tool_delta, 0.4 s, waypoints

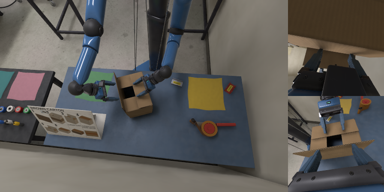R -226 781 319, 67 72 19, 28 0 -96, 94. L -97 849 358, -80 55 -23, 28 0 -96, 81. Base. Camera 1067, -6 94 34, 100 6 0

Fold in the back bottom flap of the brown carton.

R500500500500500500499 L505500503500501500500 B500500500
